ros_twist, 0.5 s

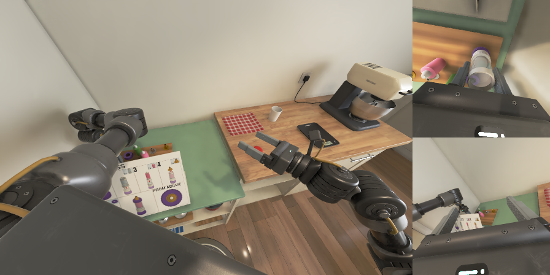R 444 -14 1288, 42 90 -7, 84 -42 -34, 110. L 348 642 962, 0 0 -100, -48 88 0, 50. Camera 125 25 1614, 63 23 -74, 34 -94 0

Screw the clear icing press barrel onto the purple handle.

right_twist: {linear: {x: 0.000, y: 0.000, z: 0.000}, angular: {x: 0.00, y: 0.00, z: 0.00}}
right_gripper: {position: 0.110}
left_twist: {linear: {x: -0.001, y: 0.002, z: 0.006}, angular: {x: 0.00, y: 0.00, z: 1.83}}
left_gripper: {position: 0.055}
